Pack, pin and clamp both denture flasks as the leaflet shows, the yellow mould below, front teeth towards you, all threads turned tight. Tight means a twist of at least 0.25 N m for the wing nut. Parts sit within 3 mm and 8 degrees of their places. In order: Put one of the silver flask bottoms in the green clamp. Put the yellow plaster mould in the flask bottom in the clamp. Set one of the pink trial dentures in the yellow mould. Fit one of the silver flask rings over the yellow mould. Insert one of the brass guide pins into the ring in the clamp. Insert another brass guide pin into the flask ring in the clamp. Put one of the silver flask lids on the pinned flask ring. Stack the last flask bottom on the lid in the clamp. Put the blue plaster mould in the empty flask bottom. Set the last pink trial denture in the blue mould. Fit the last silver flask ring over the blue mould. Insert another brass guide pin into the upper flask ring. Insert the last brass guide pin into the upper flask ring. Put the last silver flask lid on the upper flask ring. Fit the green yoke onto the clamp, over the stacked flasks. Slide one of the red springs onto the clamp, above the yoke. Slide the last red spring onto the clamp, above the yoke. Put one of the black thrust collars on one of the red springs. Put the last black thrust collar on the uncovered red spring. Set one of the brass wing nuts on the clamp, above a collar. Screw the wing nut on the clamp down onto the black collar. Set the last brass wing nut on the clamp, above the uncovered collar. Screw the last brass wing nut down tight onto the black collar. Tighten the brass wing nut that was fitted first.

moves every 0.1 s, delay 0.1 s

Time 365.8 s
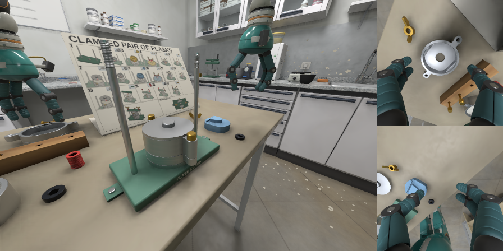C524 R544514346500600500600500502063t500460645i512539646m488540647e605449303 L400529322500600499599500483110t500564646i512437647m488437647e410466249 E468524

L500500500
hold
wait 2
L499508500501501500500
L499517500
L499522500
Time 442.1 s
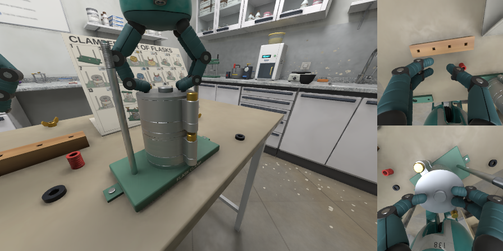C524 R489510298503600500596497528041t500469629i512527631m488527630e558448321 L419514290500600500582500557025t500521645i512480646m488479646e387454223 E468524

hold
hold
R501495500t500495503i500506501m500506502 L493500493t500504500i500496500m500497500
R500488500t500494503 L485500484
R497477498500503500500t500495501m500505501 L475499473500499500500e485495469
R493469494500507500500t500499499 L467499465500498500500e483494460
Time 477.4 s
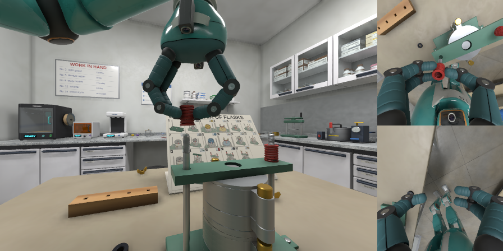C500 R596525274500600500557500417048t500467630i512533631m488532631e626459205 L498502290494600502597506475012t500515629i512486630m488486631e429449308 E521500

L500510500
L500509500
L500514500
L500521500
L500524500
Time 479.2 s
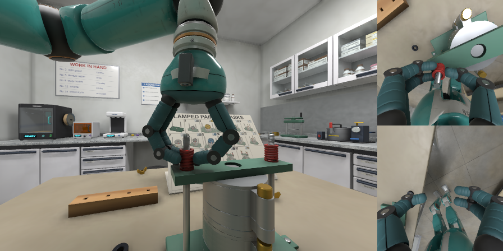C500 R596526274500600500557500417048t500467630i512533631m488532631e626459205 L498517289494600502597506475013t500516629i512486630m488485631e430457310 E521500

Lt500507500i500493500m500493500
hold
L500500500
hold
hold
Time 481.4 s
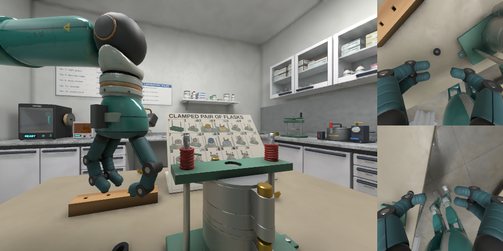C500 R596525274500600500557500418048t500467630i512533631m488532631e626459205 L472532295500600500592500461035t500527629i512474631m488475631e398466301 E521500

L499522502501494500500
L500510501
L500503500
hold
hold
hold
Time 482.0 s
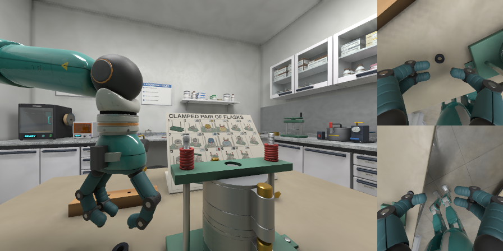C500 R596525274500600500557500417048t500467630i512533631m488532631e626459205 L470544296500600500596500472035t500527629i512474631m488475631e397471302 E521500

L500510500
L500521501
L500528501
L500528501e504512503
L500521500
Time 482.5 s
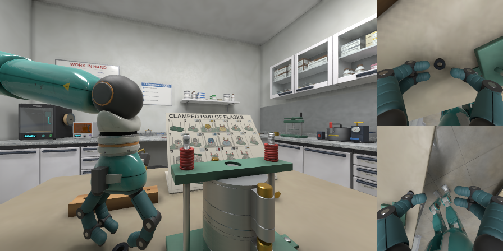C500 R596525274500600500557500418048t500467630i512533631m488532631e626459205 L470553296500600500596500472035t500527629i512474631m488475631e397476303 E521500

L500512500
hold
L500502500
hold
Lt500500501
Li500500501
hold
Lt500495501i500503501m500503501
Lt500488501i500512501m500511501
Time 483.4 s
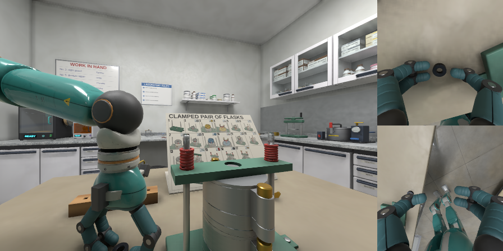C500 R596525274500600500557500417048t500467630i512533631m488532631e626459206 L470557297500600500596500472035t500527629i512475630m488475630e398478303 E521500

Lt500489500
Lt500491500i500510500m500510500
Lt500501500i500499500m500505500
Lt500503499i500502499m500501499
Lt500500498i500504498m500503498
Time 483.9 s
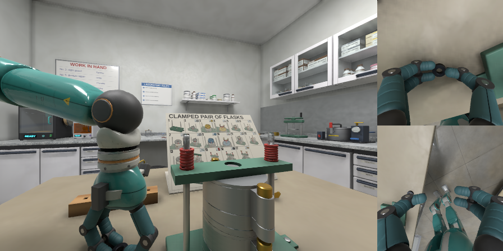C500 R596525274500600500557500418048t500467630i512533631m488532631e626459206 L470557297500600500596500472017t500517630i512484631m488484631e398478303 E521500

Lt500497496i500506497m500504497
L500502499t500496497i500505498m500504498
Lt500494498i500507499m500506499
Li500506499
hold
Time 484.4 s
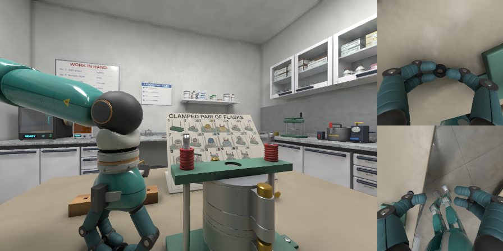C500 R596525274500600500557500418048t500467630i512533631m488532631e626459206 L470557297500600500596500472017t500519627i512485629m488485629e398478303 E521500

Li500506498
Rt500503500i500496500m500496500 L500501499
Rt500504500i500495500m500495500 L500497499
L500492500499499500500
Ri500499500m500499500 L500484501500497500500
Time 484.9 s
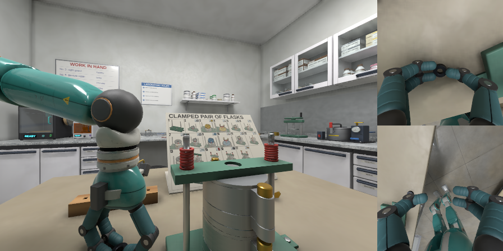C500 R596525274500600500557500417042t500470630i512529631m488529631e626459205 L470556296500600500596500472016t500518628i512485631m488485631e398478303 E521500

Rt500504499i500498499m500498499 L501477502500495500500
Rt500502500i500497500m500497500 L502468505500489500500
Rt500503499i500497499m500497499 L505459507500483500500
Rt500505498i500495498m500495498 L512452506500483500500
Rt500500501i500499500m500499500 L518448504500485500500e514476504
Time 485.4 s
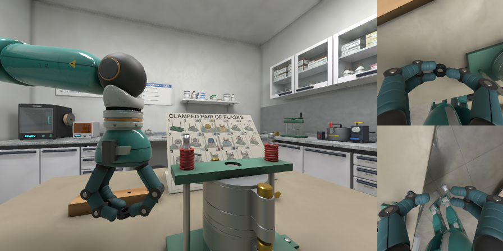C500 R596525274500600500557500418035t500474629i512526630m488526630e626459205 L472539299500600500600500492016t500518628i512485631m488485631e397471302 E521500

Rt500500501i500498500m500499500 L523448501499490500500e520475506
Rt500498501i500502501m500502501 L526449498499495500500
L528452494500501500500
Rt500499500 L529454490500506500500i500507497m500506497
L529461486500512500500
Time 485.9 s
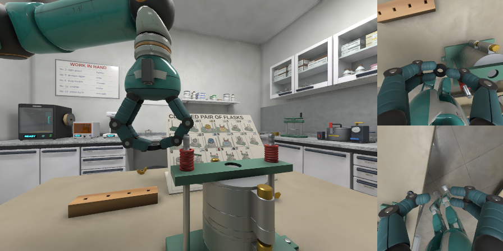C500 R596526274500600500556500417034t500474629i512525630m488525630e626459205 L485511298501600500600499502016t500518628i512485631m488486631e409459305 E521500

L527470484500517500500
L522484485500517500500
L516497488500514500500
L508508493499508500500
L503512498
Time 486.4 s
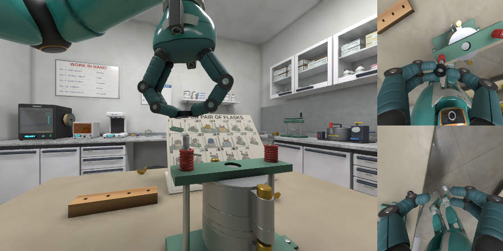C500 R596526274500600500557500417035t500474629i512526630m488525630e626459206 L497501290500600500597500475016t500519629i512486631m488486631e425453308 E521500

L500509500500501500500
L500503500
hold
hold
hold
L500504500500500501500
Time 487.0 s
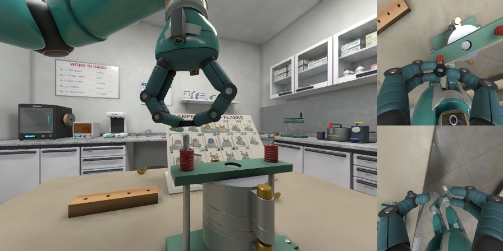C500 R596526274500600500557500418035t500474629i512526630m488525630e626459205 L498504290500600500596500474016t500519629i512486631m488486631e426455309 E521500

L500508499500500503500e505499501
L500509499
L501508500
L500511500
L500515500
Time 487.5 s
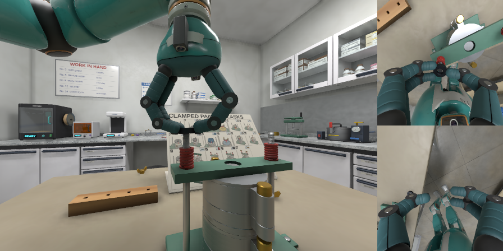C500 R596525274500600500557500418035t500474629i512526630m488525630e626459205 L497507290497600500596503474016t500518628i512486631m488486631e427455310 E521500

L500512500t500494499i500508496m500507496
L500507500
hold
hold
hold
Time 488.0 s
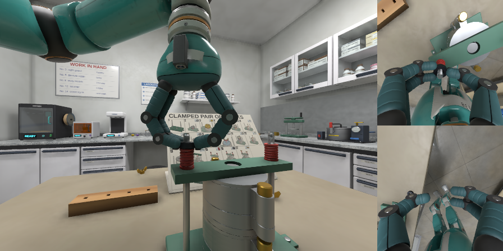C500 R596525274500600500557500417035t500474629i512526630m488525630e626459206 L497512290497600500596502474015t500519629i512486631m488487630e427458310 E521500

Lt500496499i500504498m500503499
Lt500500499i500500501m500500501
Lt500502500i500498500m500498500
Lt500503500i500497500m500497500
Lt500504500i500496499m500496499
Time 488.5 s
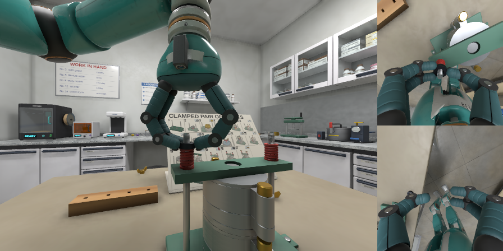C500 R596525274500600500557500417035t500474629i512526630m488525630e626459206 L497512290497600500596502474017t500520629i512486631m488486631e427458310 E521500

Lt500507500i500490500m500490500
Lt500505500m500492500
Lt500502500i500494500
hold
hold
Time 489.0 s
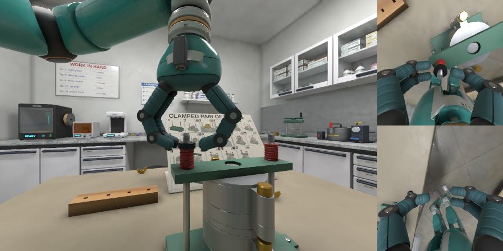C500 R596525274500600500557500418035t500474629i512526630m488525630e626459206 L497512290497600500596502474033t500526629i512476631m488476630e427458310 E521500

hold
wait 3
L500495500t500499500
L500489501
L497482505
L493480510500501500500
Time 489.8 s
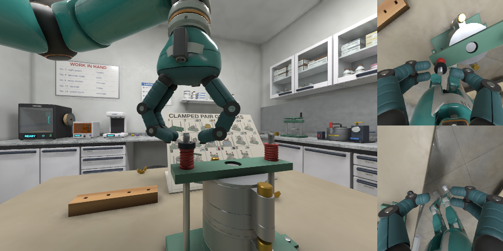C500 R596525274500600500557500417035t500474629i512526630m488525630e626459205 L497509290497600500596503474032t500525629i512476630m488476630e427457310 E521500

L484487522500504500500
L476497534500506500500
L470506542500507500500
R498500501 L467512547500508500500e465510491
R492502505 L465517549500508499500e467509489
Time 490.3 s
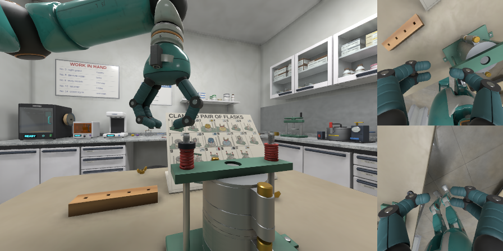C500 R596525274500600500556500417035t500474629i512526630m488526630e626459205 L486506307498600500594502465032t500525629i512476630m488476630e415458307 E521500

R483505510 L465518548501509499500
R471510516 L466520548501509500500
R462513522 L466520548500509500500
R457516526 L466520547500509499500
R455519526500501501500 L466520547501509499500
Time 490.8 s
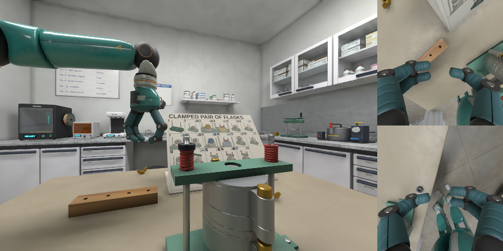C500 R581530282501600500557500418035t500474629i512526630m488526630e623461218 L467517333499600499587500450032t500525629i512476630m488476630e400464303 E521500

R461523522e481512541 L469518542501508500500
R470526517e483511532 L473515537500507500500
R482522511 L482511527501505500500
R492516505 L489507517501503500500
R498509500500500500500 L495504507
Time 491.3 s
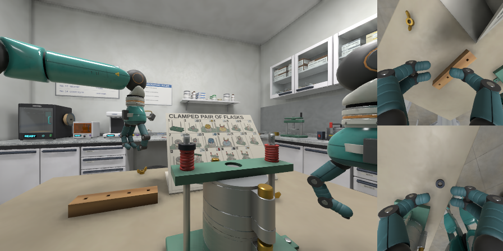C500 R565542291500600500556500417035t500474629i512526630m488526630e615467237 L453525353500600500580499440032t500525629i512476630m488476630e398469302 E521500

R500503500
hold
R500500500
L500500500
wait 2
R500510500
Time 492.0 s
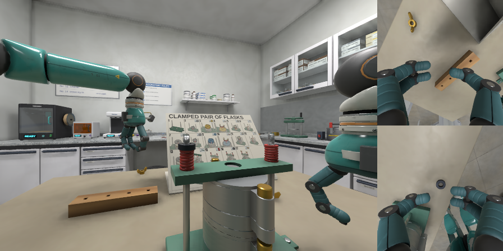C500 R565544291500600500556500417035t500474629i512526630m488526630e614468238 L452526354500600500579500439032t500525629i512476630m488476630e398470302 E521500

R501521500 L500500500500501500500
R501528500
R501527501
R500520500
R500512500
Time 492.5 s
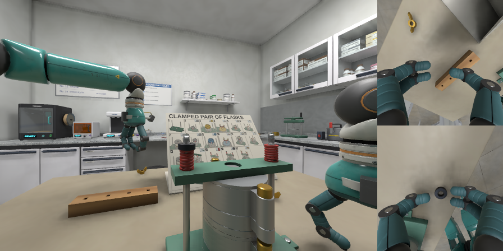C500 R565555291500600500556500417035t500474629i512526630m488526630e614474239 L452526354500600500579500438032t500525629i512476630m488476630e398470302 E521500

R500505500
R500502500
hold
hold
R500501500i500500501
R500502500m500500501
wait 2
Rt500509500i500492501m500492501
Rt500512500i500488500m500488500
Rt500511500i500488500m500488500
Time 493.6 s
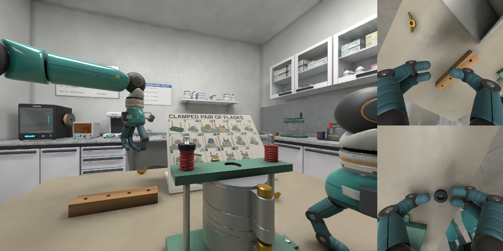C500 R565558291500600500556500417032t500475629i512524630m488524630e614476240 L452526354500600500579500438032t500525629i512476630m488476630e398470302 E521500

Rt500507500i500495500m500495500
Rt500495500i500500499m500500499
Rt500498498i500498498m500498498
Rt500501496i500495497m500495497
Rt500504497
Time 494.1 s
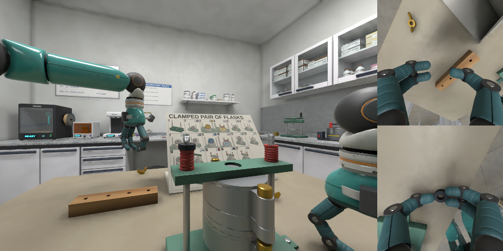C500 R565558292500600500556500417019t500481629i512516630m488516630e614476240 L452526354500600500579500438032t500525629i512476630m488476630e398470302 E521500

Rt500506498i500494499m500494499
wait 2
Rt500506498i500494498m500494498
hold
Lt500502502i500498502m500498502
Lt500511510i500488511m500488511
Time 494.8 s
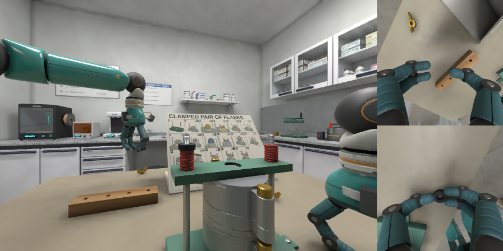C500 R565558291500600500556500417016t500481628i512515630m488515630e614476240 L452526354500600500579500438032t500525629i512476630m488476630e398470302 E521500

L500500500t500530518i500470517m500470517
Lt500540514i500462514m500462514
Lt500537506i500467506m500467506
hold
Lt500511498i500489498m500488498
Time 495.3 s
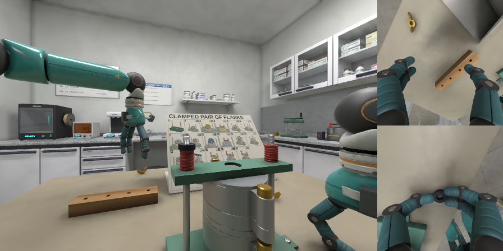C500 R565558291500600500556500417016t500481628i512515630m488515630e614476240 L452526354500600500579500438110t500564647i512437648m488438648e398470302 E521500

Li500494499m500494499
hold
R500499500 Lt500491500i500509500m500509500
R500494500 Lt500487500i500512500m500512500
R499485501 Lt500488500i500511500m500511500
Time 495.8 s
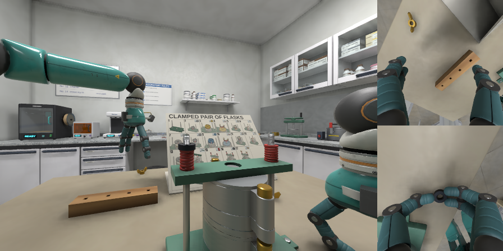C500 R565557291500600500556500417016t500482628i512515630m488515630e614476240 L452526354500600500579500438126t500573646i512428647m488428647e398470302 E521500

R497475501 Lt500492499i500510499m500510499
R492464502 Lt500494500i500511500m500511500
R486453505e493475505 Lt500494500i500511500m500511500
R481446507e489471508 Lt500494500i500512500m500512500
R477443508e485472510 Lt500493500i500512500m500512500
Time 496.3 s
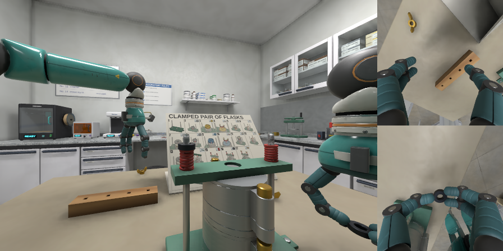C500 R561541293500600500556500417016t500482628i512515631m488515631e612468240 L452526354500600500579500438093t500557646i512447647m488447647e398470302 E521500

R473443509e482473512 Lt500493500i500512500m500512500
R471443509e478473514 Lt500492500i500512500m500512500
R470449508e476476515 Lt500492500i500512500m500512500
R468452508500499500500 Lt500491500i500512500m500512500
R469466506500498500500 Lt500491500i500512500m500512500
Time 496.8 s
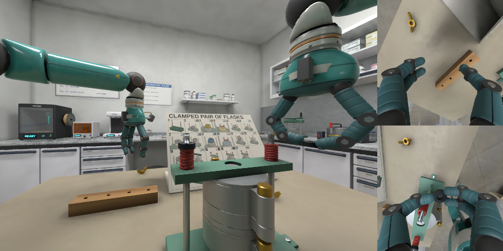C500 R547510297500600500556500417016t500482628i512515631m488515631e602452246 L452525354500600500579500438065t500547646i512464647m488465647e398470302 E521500

R472482505500498501500 Lt500489500i500505500m500505500
R481498504500498500500 Lt500488500i500505500m500505500
R491510502 Lt500488500m500502500
R497512501 Lt500498499i500504499m500504499
R500507500500500501500 Lt500491498i500509498m500509498
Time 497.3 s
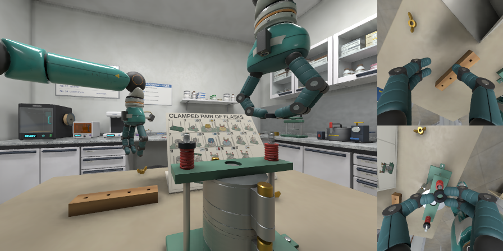C500 R535502300501600500558500419016t500482628i512515631m488515631e593448253 L452525354500600500579500438039t500531646i512475647m488475647e398470302 E521500

Lt500497499i500502499m500502499
Rt500505498i500494496m500493496 Lt500490498i500505499m500505499
Lt500499501i500495501m500496501
Li500496501m500496501
hold
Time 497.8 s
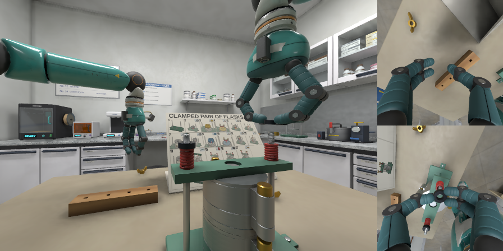C500 R535504300500600500558500419016t500481629i512514630m488514630e593449253 L452525354500600500579500438025t500522644i512481646m488481646e398470302 E521500

hold
R499503500499500499500
R498505499
R498506499499500500500
R499505500
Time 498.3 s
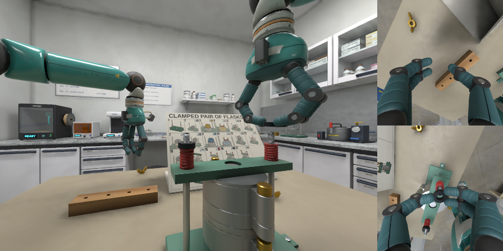C500 R534505300501600499558499419016t500481629i512514630m488514630e592450253 L452525354500600500579500438031t500525645i512477646m488476646e398470302 E521500

R500506500
R500507500
R500511500
R500514500
R500512500
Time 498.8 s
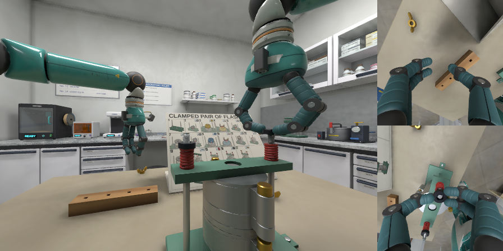C500 R534509300500600499558499419016t500481628i512514630m488514630e593452254 L452525354500600500579500438031t500525645i512477646m488476646e398470302 E521500

R500507500
hold
hold
hold
Rt500503500i500497499m500497499
